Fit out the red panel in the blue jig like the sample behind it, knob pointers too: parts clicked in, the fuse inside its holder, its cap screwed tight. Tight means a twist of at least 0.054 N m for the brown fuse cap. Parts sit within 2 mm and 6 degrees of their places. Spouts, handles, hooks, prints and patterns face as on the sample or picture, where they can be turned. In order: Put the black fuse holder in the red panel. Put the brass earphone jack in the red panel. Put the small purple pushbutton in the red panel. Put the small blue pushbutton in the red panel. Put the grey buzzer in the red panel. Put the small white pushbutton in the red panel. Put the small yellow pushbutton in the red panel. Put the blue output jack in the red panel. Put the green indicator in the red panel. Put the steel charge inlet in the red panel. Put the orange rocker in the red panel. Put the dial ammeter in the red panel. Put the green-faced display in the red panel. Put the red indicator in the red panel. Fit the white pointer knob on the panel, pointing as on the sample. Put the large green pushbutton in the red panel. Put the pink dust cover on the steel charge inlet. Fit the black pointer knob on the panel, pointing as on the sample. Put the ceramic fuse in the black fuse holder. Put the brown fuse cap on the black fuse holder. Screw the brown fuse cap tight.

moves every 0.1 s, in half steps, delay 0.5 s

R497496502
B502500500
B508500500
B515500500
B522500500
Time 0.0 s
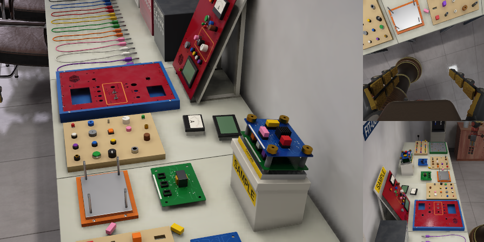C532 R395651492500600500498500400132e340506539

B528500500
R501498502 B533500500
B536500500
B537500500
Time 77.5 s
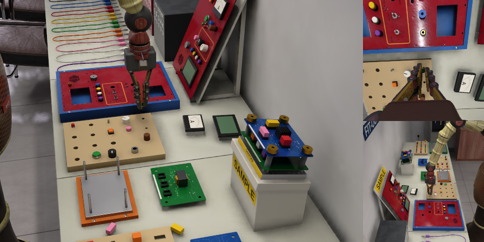C532 R473706611501600500597499524007e427544598

R466496588
R467496587
R469502576
R476508562
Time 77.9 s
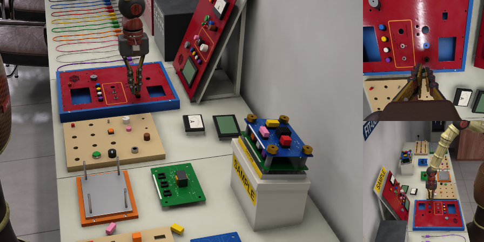C532 R465705634501600499597500524007e421542614

R484514537
R491516516
R497510502
hold
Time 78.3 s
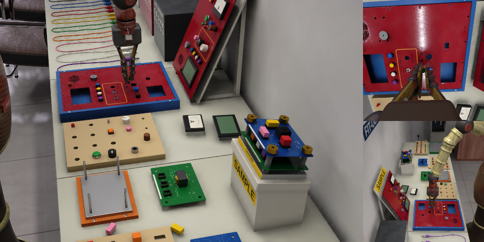C532 R459705651501600500597499524007e416543623

hold
R497496499
hold
hold
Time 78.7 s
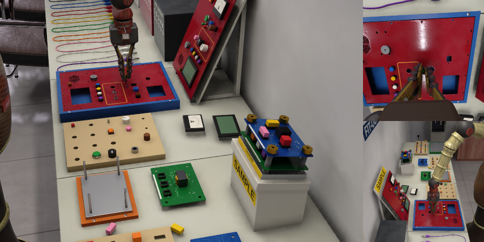C532 R456709658500600500597500524007e415547629

hold
hold
R497496499
hold
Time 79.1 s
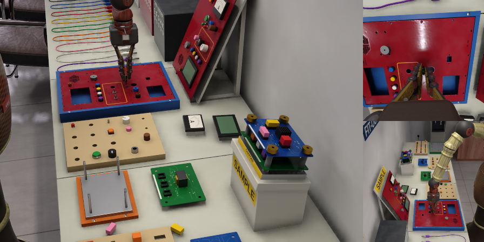C532 R456709658500600500597500524007e415547630

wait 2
R498500497
R499506496
R499510498
R499510498
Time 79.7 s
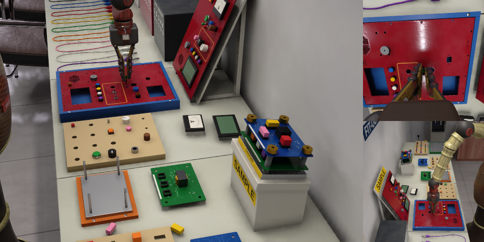C532 R456709659500600500597500524007e415547630

R499512498
R498512497
R496508498
hold
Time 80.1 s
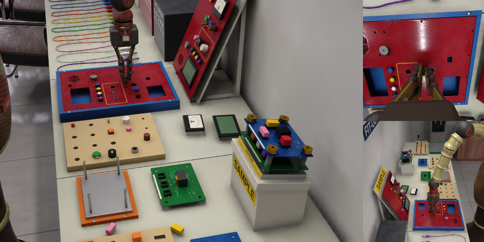C532 R456710658500600500597500524007e415549630

hold
hold
R499506498
R499514498
